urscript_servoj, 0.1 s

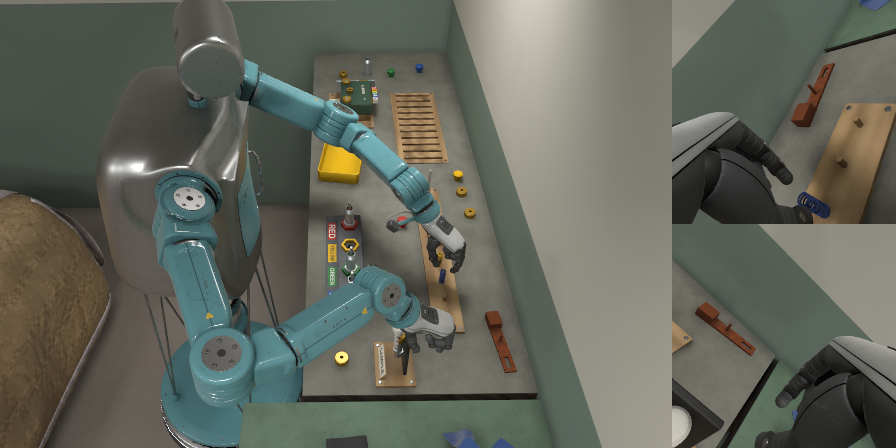R joints 75 74 -71 113 59 -61 44, 509 -359 167, -1 0 -100, 100 0 -1, 17, tips 15 25 124, 15 69 126, 6 44 74. L joints 69 3 -74 66 37 -57 36, 592 -70 69, 5 -2 -100, -87 50 -5, 14, tips 15 -26 124, 15 -68 126, 6 -43 74. Torso joints 304. Base. Camera 339 -998 1139, 0 71 -71, 100 -1 -1
servoj([1.3053, 1.2986, -1.2476, 1.9758, 1.0247, -1.0672, 0.7746]) # right
rq_move(211) # right
set_thumb([0.015, 0.025, 0.124]) # right
set_index([0.015, 0.069, 0.126]) # right
set_middle([0.006, 0.044, 0.074]) # right
servoj([1.2106, 0.0478, -1.2874, 1.1584, 0.6377, -0.9941, 0.6244]) # left
rq_move(217) # left
set_thumb([0.015, -0.026, 0.124]) # left
set_index([0.015, -0.068, 0.126]) # left
set_middle([0.006, -0.043, 0.074]) # left
set_torso([0.304])
set_base([0.000, 0.000, 0.0000])

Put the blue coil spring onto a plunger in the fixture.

servoj([1.1823, 0.0368, -1.2967, 1.1244, 0.6134, -0.9544, 0.6243]) # left
rq_move(233) # left
set_thumb([0.015, -0.030, 0.124]) # left
set_index([0.015, -0.062, 0.126]) # left
set_base([0.000, 0.000, -0.0001])
